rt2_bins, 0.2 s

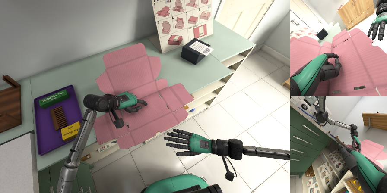R 322 5 805, 24 59 -77, 29 72 63, 29, tips 55 104 75, 26 141 100, 4 154 102, -18 145 97, -40 123 85. L 510 182 903, 4 -7 -100, -47 88 -8, 0, tips 33 -78 94, 30 -114 120, 6 -40 64, -10 -37 59, -22 -38 54. Base. Camera 207 172 1464, 55 -9 -83, -21 -98 -3

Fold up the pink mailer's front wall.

0 130 128 128 128 128 128 177 128 128 128 128 128 128 128 128 128 128 128 128 128 128 128 128 128 128 128 128 128 255 128 128 128 128 130 128 128 128 128 128 128 128 128 128 128 128 128 128
